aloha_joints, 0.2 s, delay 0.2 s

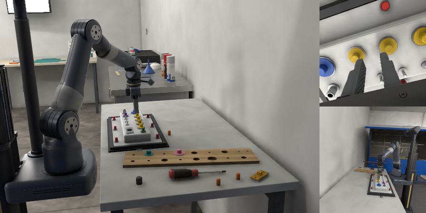R joints -49 34 80 -2 65 51, 376 361 96, 3 0 -100, -1 -100 0, 26. Torso joints 461. Base. Camera 237 -1196 531, 16 95 -26, 99 -17 -3
[-0.862, 0.595, 1.393, -0.028, 1.135, 0.887, 0.23, 0.461, 0.000, 0.000, 0.000]

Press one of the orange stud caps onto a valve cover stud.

[-0.646, 0.634, 1.378, -0.013, 1.124, 0.664, 0.26, 0.461, 0.000, 0.000, 0.000]
